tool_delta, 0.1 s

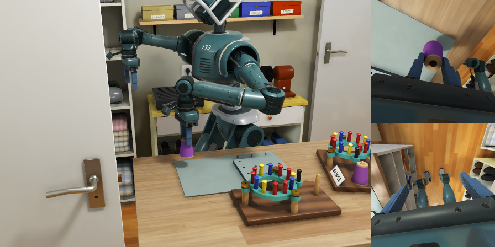R -258 433 1652, 0 100 0, -40 0 92, 110. L -11 554 1273, -1 100 0, -38 0 93, 36. Base. Camera 673, -1 36 93, 100 3 0

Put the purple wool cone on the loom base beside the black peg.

R500500500 L476469487500499495494
